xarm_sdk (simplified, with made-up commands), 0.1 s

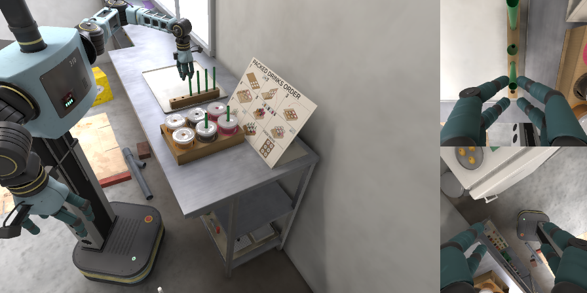R 308 -412 1188, 0 0 -100, -100 -9 0, 84, tips 18 -50 132, 19 50 131, -19 50 131, -19 -50 131. L 359 453 1057, 0 0 -100, 57 -82 0, 9, tips 18 11 132, 19 -13 132, -19 -13 131, -19 13 131. Base. Camera 673 -648 1698, -9 71 -70, 99 14 1
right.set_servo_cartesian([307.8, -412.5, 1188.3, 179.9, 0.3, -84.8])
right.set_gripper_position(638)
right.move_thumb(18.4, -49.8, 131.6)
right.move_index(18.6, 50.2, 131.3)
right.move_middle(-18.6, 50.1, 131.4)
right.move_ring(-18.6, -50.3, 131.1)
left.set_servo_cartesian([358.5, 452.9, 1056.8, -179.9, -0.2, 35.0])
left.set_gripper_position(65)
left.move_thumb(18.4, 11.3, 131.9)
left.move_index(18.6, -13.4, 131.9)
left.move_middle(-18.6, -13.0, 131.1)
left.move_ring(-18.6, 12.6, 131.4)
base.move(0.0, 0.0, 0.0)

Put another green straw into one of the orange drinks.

right.set_servo_cartesian([308.1, -412.4, 1188.2, 179.9, 0.2, -84.8])
right.move_index(18.6, 50.2, 131.4)
right.move_middle(-18.6, 50.1, 131.5)
right.move_ring(-18.6, -50.2, 130.9)
left.set_servo_cartesian([358.6, 453.3, 1056.3, -179.8, 0.0, 34.3])
left.set_gripper_position(64)
left.move_thumb(18.4, 11.7, 131.4)
left.move_index(18.6, -12.9, 131.4)
left.move_middle(-18.6, -8.0, 131.1)
left.move_ring(-18.6, 6.6, 131.4)
base.move(0.1, -0.1, 0.0)
